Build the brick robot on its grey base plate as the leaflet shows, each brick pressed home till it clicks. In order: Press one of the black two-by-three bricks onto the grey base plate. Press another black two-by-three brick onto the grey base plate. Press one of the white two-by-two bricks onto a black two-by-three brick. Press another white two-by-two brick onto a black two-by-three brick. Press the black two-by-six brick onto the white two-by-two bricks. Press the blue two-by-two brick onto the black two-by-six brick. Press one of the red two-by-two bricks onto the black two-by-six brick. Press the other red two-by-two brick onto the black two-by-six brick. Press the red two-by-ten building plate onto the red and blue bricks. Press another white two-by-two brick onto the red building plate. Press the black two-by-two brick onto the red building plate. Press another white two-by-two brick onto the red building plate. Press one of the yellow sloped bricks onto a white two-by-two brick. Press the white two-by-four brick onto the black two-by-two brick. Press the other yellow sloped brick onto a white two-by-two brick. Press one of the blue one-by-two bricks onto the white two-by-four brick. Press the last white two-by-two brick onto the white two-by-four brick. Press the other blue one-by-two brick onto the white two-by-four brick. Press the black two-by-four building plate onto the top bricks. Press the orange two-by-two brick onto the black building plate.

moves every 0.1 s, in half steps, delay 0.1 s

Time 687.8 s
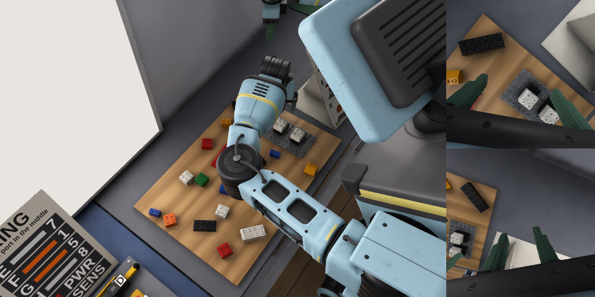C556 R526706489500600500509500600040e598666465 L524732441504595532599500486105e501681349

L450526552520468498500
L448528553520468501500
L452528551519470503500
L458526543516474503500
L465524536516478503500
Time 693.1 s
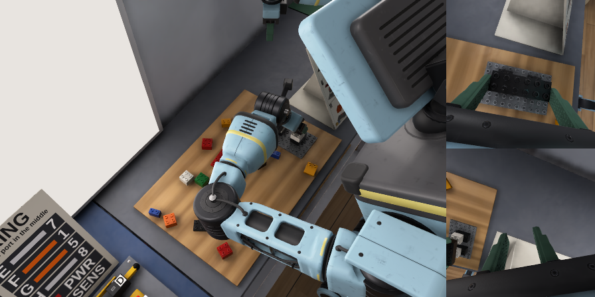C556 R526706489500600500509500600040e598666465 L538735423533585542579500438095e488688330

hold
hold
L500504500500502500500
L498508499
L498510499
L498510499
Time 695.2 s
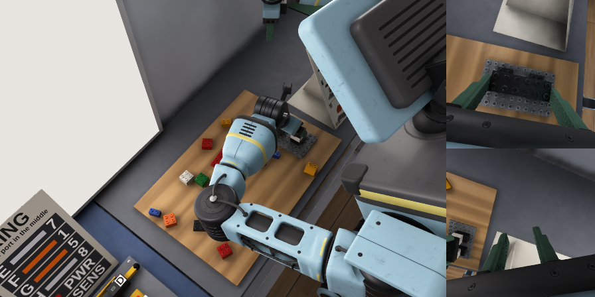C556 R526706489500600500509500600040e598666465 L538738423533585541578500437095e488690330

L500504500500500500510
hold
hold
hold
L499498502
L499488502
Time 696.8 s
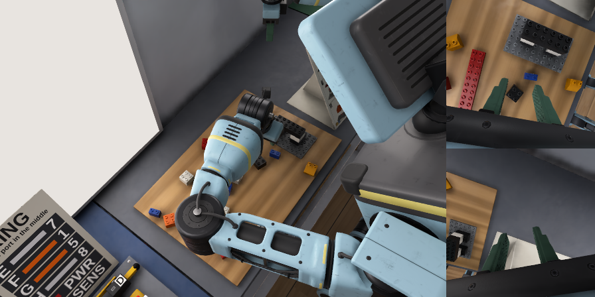C556 R526706489500600500509500600040e598666465 L516730403515595527587500451042e480677317

L426532432481484510500
L429532432479486509500
L432530435479486509500
L440530444482486509500e495494475
L449528454484488507500
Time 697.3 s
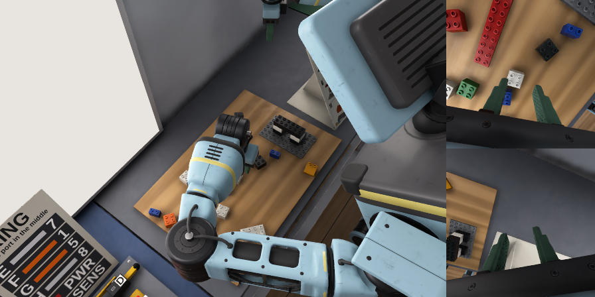C556 R526706489500600500509500600040e598666465 L497738385504599510594500465042e477677305

L466524469488492505500
L480522480493496502500
L492512491496498502500
hold
L500500500500500500500
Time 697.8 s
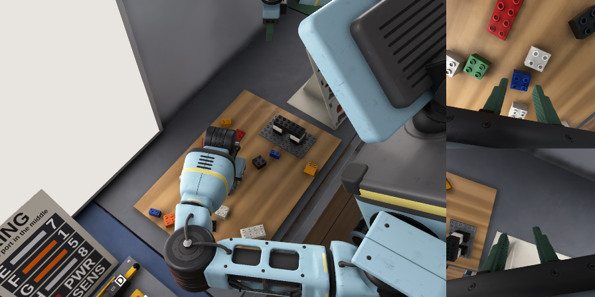C556 R526706489500600500509500600040e598666465 L488745377500600500596500471042e477677302

hold
hold
L500508503
L500516503
L502524501
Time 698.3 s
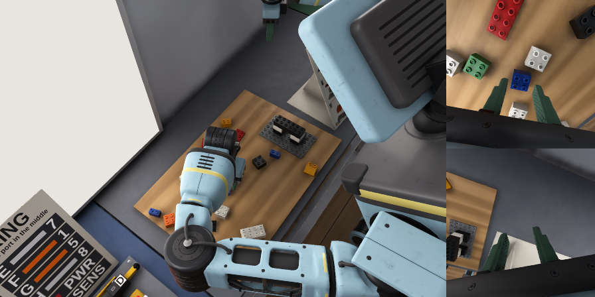C556 R526706489500600500509500600040e598666465 L488746377500600500596500471042e477678302

L500524500
L500520500
L500514500
hold
hold
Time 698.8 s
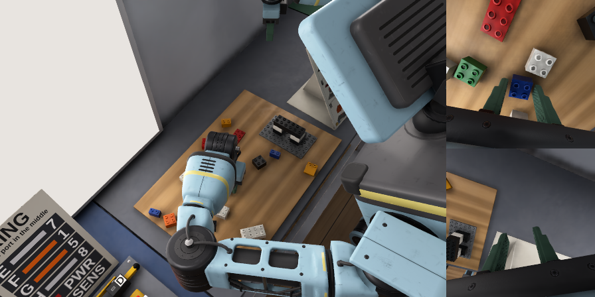C556 R526706489500600500509500600040e598666465 L488751377500600500596500471042e477680302

L500500500
hold
L500500500500500500460
L500500500500500500460
L500500500500500500462
hold
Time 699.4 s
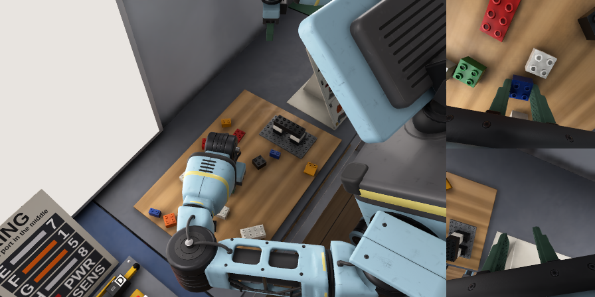C556 R526706489500600500509500600040e598666465 L488751377500600500596500471031e477680302

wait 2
L500486500
L500468500
L502446501500502500500
L506428505500508500500
L517414517498512499500
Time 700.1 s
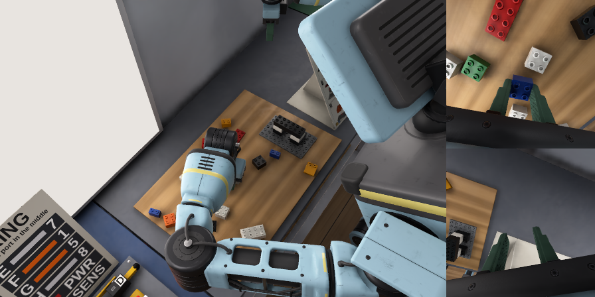C556 R526706489500600500509500600040e598666465 L488744377500600500596500471031e477677302

L532414530498514499500e503454531
L551434548500514500500e510462556
L568456563500514500500
L575482569500514500500
L578500572500514500500
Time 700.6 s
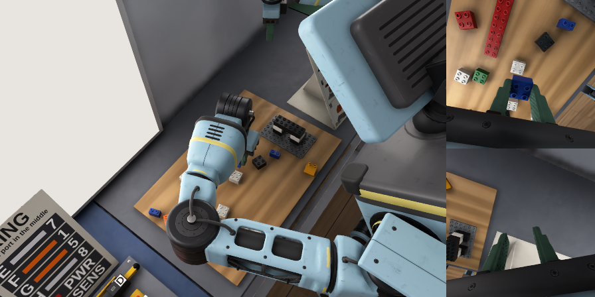C556 R526706489500600500509500600040e598666465 L499725387500600500591500459031e479667313

L577508570500514500500
L578510572500514500500
L579510570502514501500
L578510569503514500500
L572512567501512498500
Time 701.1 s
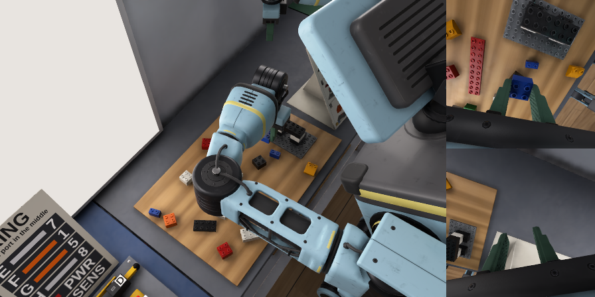C556 R526706489500600500509500600040e598666465 L523727409500600500584500445031e493670342

L564514560500512500500
L549514544502510501500
L532512530502506501500
L519512518
L511512509501502498500
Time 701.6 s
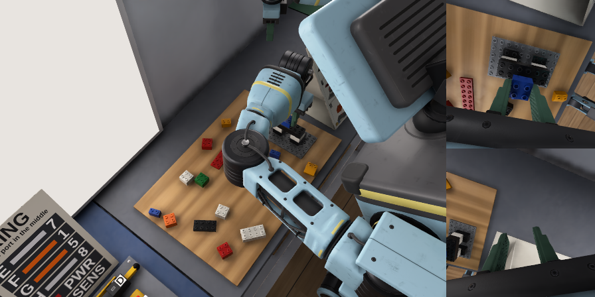C556 R526706489500600500509500600040e598666465 L537730422500600499579500439031e504672353

L505506504
hold
hold
L500504500
L502508501
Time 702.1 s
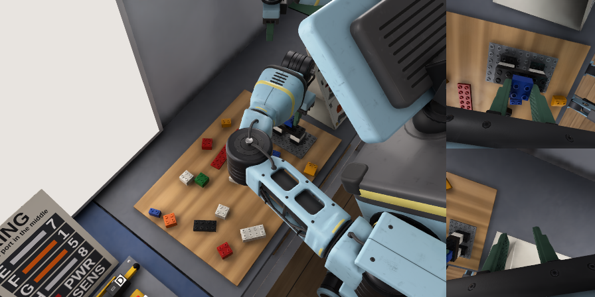C556 R526706489500600500509500600040e598666465 L538731423501600500578500438031e505673354

L502510501
L500510500
L500510500
L500508500
L500510500
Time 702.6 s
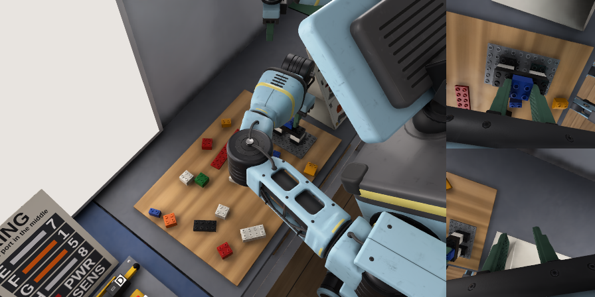C556 R526706489500600500509500600040e598666465 L538734423500600500578500438031e505674354

L500516500
L500520500
L500522500
L500520500
L500518500
L500508500e498496499
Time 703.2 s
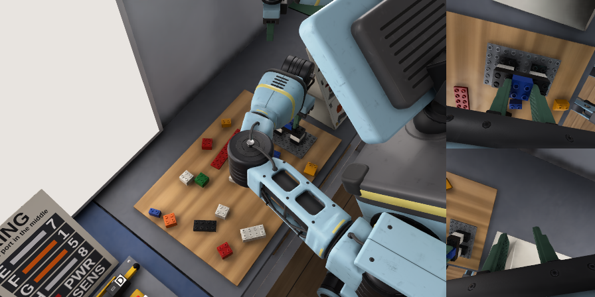C556 R526706488500600500509500600040e598666465 L538735423500600500578500438031e505675354

L500498500
L500494500
hold
hold
hold
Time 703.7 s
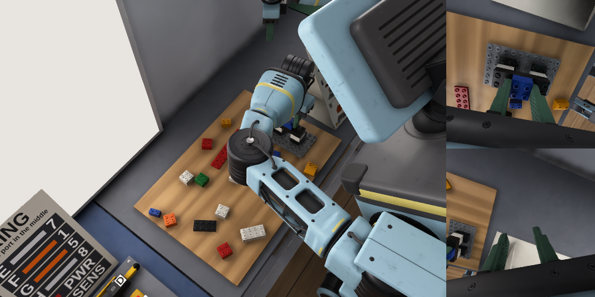C556 R526706489500600500509500600040e598666465 L538734423501600500578500438031e505673354

L500502500
L500504500500500500510
hold
hold
hold
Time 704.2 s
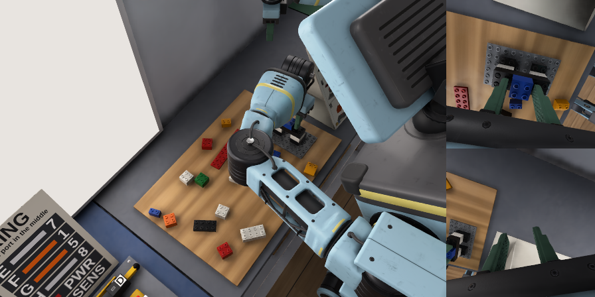C556 R526706489500600500509500600040e598666465 L538735423501600500578500438041e505674354

R498500499 L500498500
R492504488500500503500 L500486500
R481506476e500498497 L500470497
R470510458502500504500 L493452486500492500500
R459512444500500506500 L482444472500482500500
R447518429499500507500 L467456446500474500500
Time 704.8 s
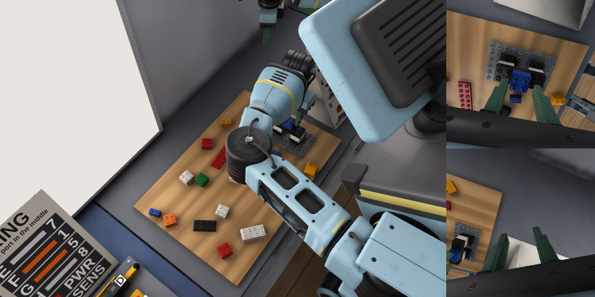C556 R522707483498600501509499600040e597666464 L538729422500600500580500440041e503670353

R441520421501500508500 L455476423500470500500
R439522417502498510500 L450498410500470500500
R439520417501500508500e463508476 L450516410498468499500
R438520418499500510500 L449526409497468500500
R438520418499500510500 L450526410497468500500
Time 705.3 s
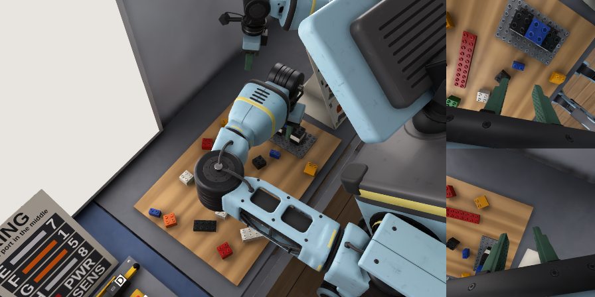C556 R507713462490600501509500600040e588670459 L526724401500600501593500464041e488667334

R439522417501500508500 L451526409498468499500
R441520418502500510500 L450526410498468499500
R439520417502500510500e457508458 L450528410498468499500e472506403
R441522418501500508500e458506454 L452526412500470500500
R443528422499500510500e459514452 L452524412499470502500
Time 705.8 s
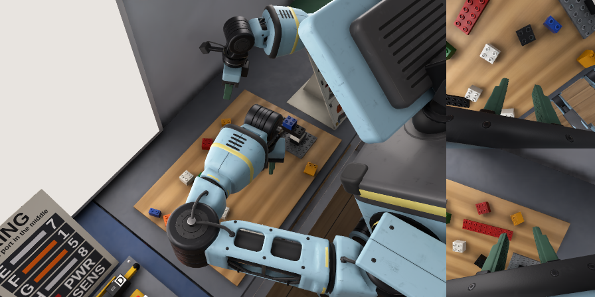C556 R490719438482598502509499600040e576673449 L512731376501600500600499495041e477671308

R444542424499498510500e462524449 L450526410497468500500
R452558436502500510500e469532453 L450526413498468499500
R462574446502500510500e477538459 L450528410500468500500
R473576467501500508500e488538471 L450526410499468502500
R486568483500500506500 L453524413499470502500
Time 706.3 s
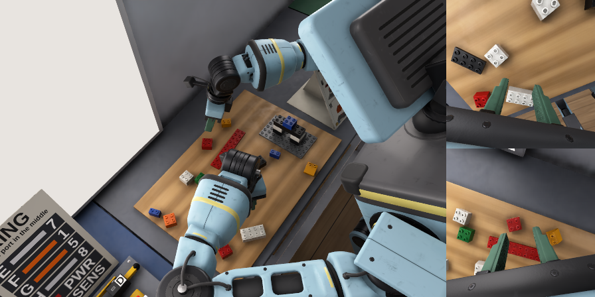C556 R476732419473596503509500600040e566680435 L499738352500600500597500525041e476673278

R495552493500500506500 L458522423500472500500
R498534499 L465518436500478500500
R500518500 L474514454500484500500
L482510469500490500500
L490504484499494502500
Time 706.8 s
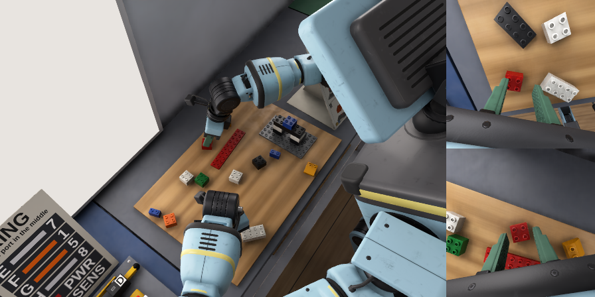C556 R474745417470595503509500600040e566687432 L488744332500600501588499547041e483674257

hold
hold
R498508499 L500510500
R497518497500498500500 L498518499498498499500
R497524497 L500524500
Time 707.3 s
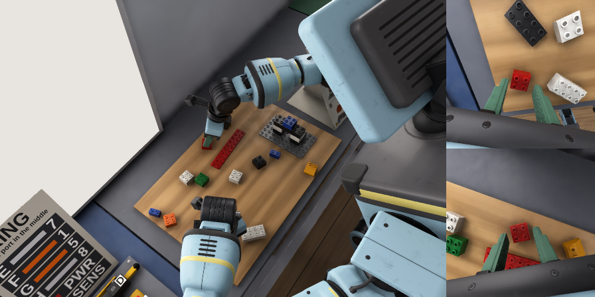C556 R474745417469595503509500600040e566687432 L487745330499600500587500549041e484674255

R498524499 L499524502
R501520498 L500520500
R500514500 L500514500
hold
R500502500 L500502500
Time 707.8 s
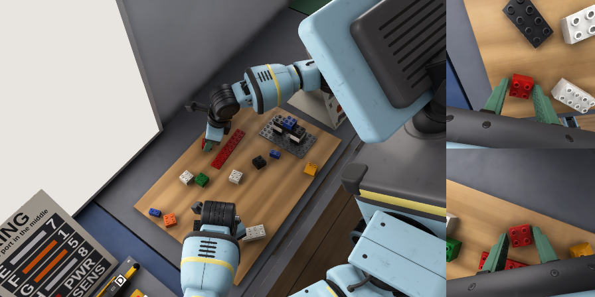C556 R474751416469595503508500600040e566690430 L487751330500600499587500550041e483677256

hold
hold
R500500500500500500460 L500500500500500500460
hold
hold
hold
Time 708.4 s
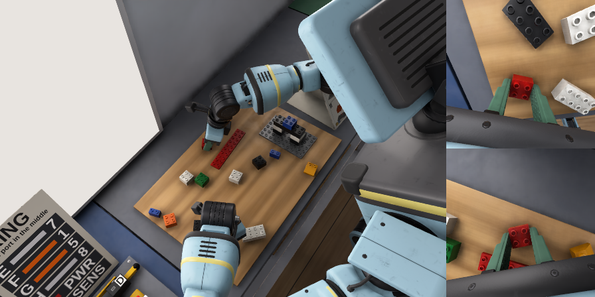C556 R474751416469595503508500600031e566690430 L487751330500600500587500550031e483677256

hold
hold
R500486500
R506470500
R520458501500506500500
R538450501500512500500e527476549
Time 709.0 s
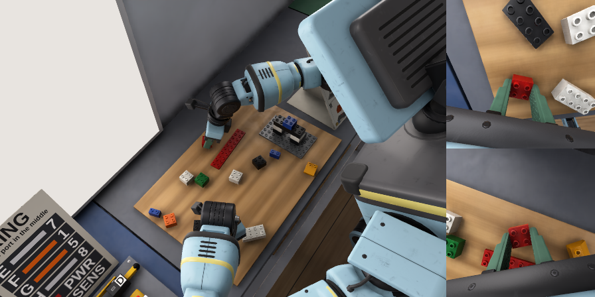C556 R476745416469595503510500600030e567688434 L487751330500600500587500550031e483677256

R562452501500516500500e541476563
R581456501500520500500
R591466501498522499500
R594470501498522499500
R594474501498522499500
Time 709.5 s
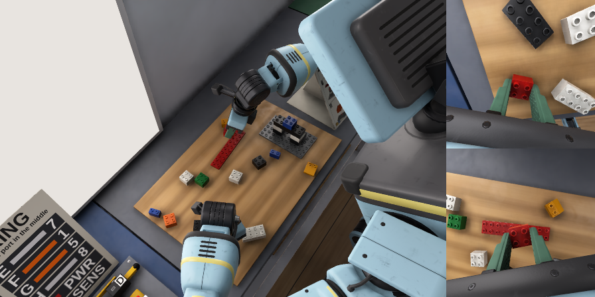C556 R495735417470595509526500596030e578684448 L487751330500600500587500550031e483677256

R594476501498522499500e552490544
R595478499500522497500
R597476501500522497500
R597476501498522499500
R597480501498522499500
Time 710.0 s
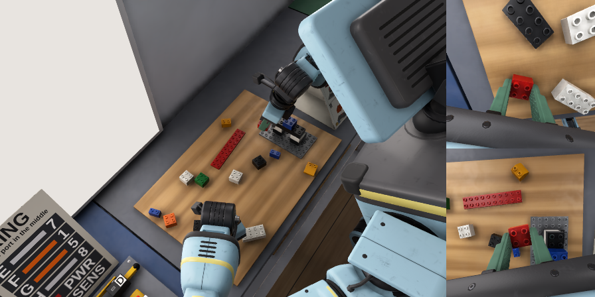C556 R524727417472595515548500588030e595682462 L487751330500600500587500550031e483677256

R591486501500520497500e545492525
R581494501500518497500
R562504501501516498500
R541512498500510500500
R521514500498506499500
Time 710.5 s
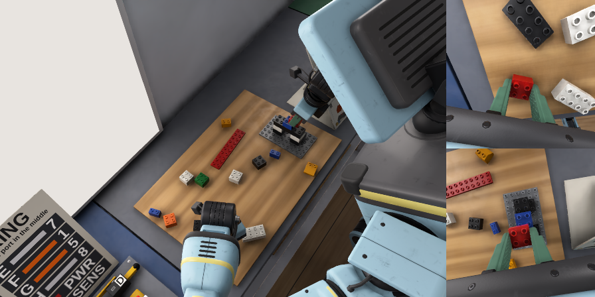C556 R543726418475595519560500580030e604682467 L487751330500600500587500550031e483677256

R510514501498504499500
hold
hold
hold
R500508500501500498500
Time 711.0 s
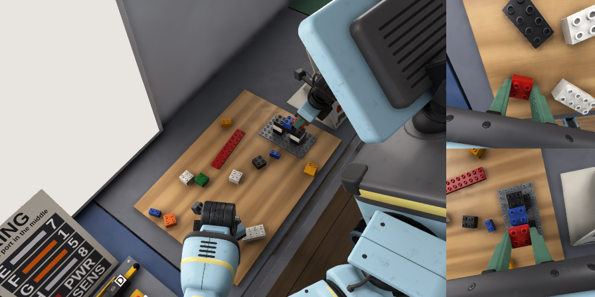C556 R545728418476595519562500578030e606684467 L487751330500600500587500550031e483677256

R503514500503500500500
R503520500
R502522501
R499520502
R499516502
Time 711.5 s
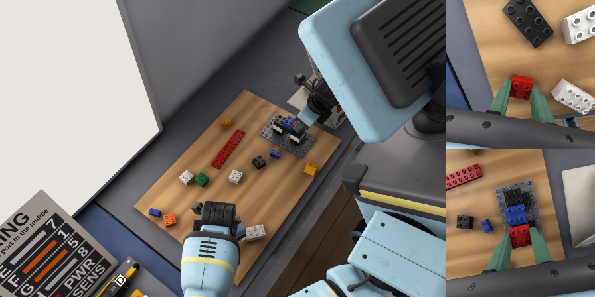C556 R545733418476595520562499578030e607686467 L487751330500600500587500550031e483677256

R499512502
R500510500
R500512500
R500518500
R499522502
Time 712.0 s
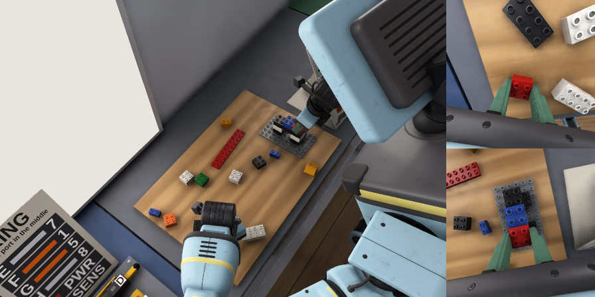C556 R545735418475595520562499578030e607688466 L487751330500600500587500550031e483677256

R499522502
R499524502
R499522502
R500510500
R500500500e499492502
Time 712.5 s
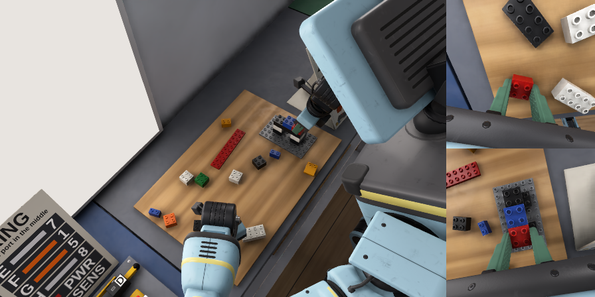C556 R545736418475595521562499578030e607688466 L487751330500600500587500550031e483677256

R500498500
hold
hold
R501502498
R500504500500500500510
hold
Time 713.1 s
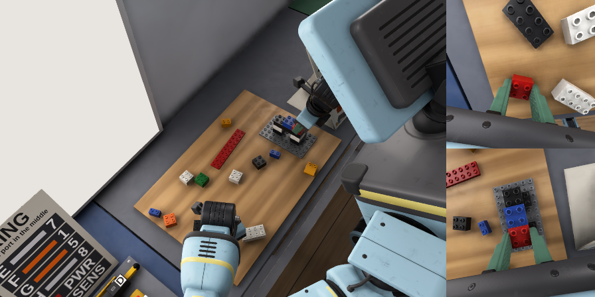C556 R545736418475595520562499578030e607687466 L487751330500600500587500550031e483677256

R500502500
hold
R501498498 L500498500
R500486500 L502486501
R501470498498502499500 L502472507
R506452492495508496500 L510460522500498500500e491484516
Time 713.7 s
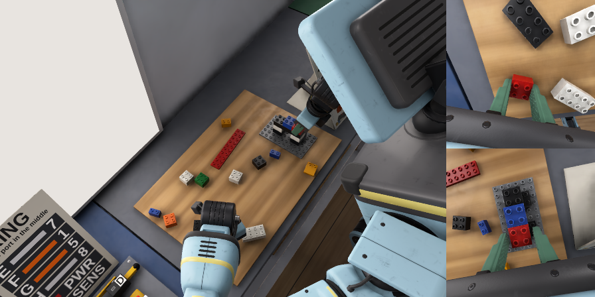C556 R545735418476595520562499578040e607687467 L487750330500600500587500550031e483676256

R517440483492514491500 L518452541500494500500e483482538
R535442462488518487500e474450499 L528456563500492500500e477488561
R555456442486522486500e473438498 L538464579500492500500e473492585
R565482429483524486500e475458495 L541472587500490500500
R568508426482526484500e477494491 L541478590500490500500
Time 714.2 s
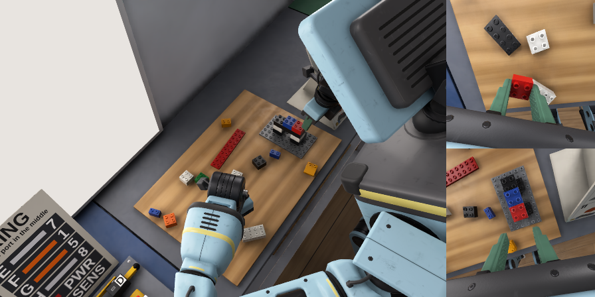C556 R553721410486598515572500569040e602676466 L493739344500600500584500555031e478673269

R560532436483524486500 L543482589500490500500
R546546449485520490500 L541482590502490501500
R529546469488514492500 L543484592500490500500
R513538488491510495500 L543484592500490500500e510492600
R504522495 L541482590502490501500e516488598
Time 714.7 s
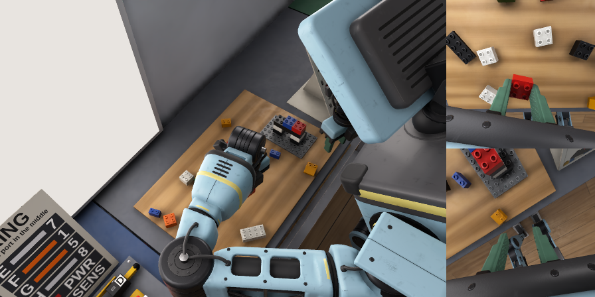C556 R567728395499600503585500553040e598681464 L505733369500600499578500563031e476673298

L541482590502492501500e523492596
L541484590501492498500e530496594
L541482590501490498500e536492591
L541482590502490501500
L541482590502490501500
